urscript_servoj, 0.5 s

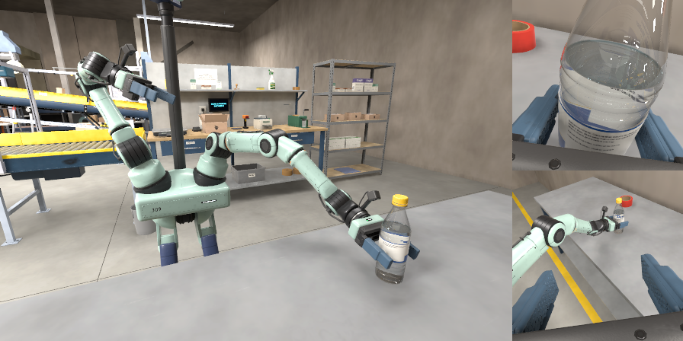R joints -13 -35 5 127 39 46 109, 235 -55 1248, 49 77 -42, 86 -50 7, 94. L joints 15 64 -24 54 136 35 38, 699 422 872, 97 2 -24, 2 -100 0, 79. Torso joints 323. Camera 1049 -81 1228, -90 36 -26, 37 93 -1
servoj([-0.2260, -0.6142, 0.0875, 2.2191, 0.6721, 0.7996, 1.9049]) # right
rq_move(0) # right
servoj([0.2667, 1.1203, -0.4252, 0.9406, 2.3727, 0.6169, 0.6709]) # left
rq_move(41) # left
set_torso([0.323])

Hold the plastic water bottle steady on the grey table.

servoj([0.2663, 1.1204, -0.4245, 0.9407, 2.3716, 0.6168, 0.6709]) # left
rq_move(68) # left
